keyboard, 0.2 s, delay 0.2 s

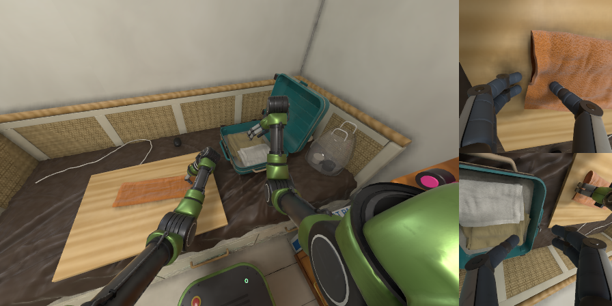R 136 527 630, -49 86 14, -77 -35 -53, 52, tips 0 -35 145, 12 34 147, -12 34 147. L -189 753 490, -13 99 3, -98 -12 -18, 44, tips 0 31 146, 12 -30 147, -12 -30 147. Base. Head -18 46. Camera 793, 0 72 69, 100 0 0

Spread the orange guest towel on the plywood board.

L> a1 f2 x1
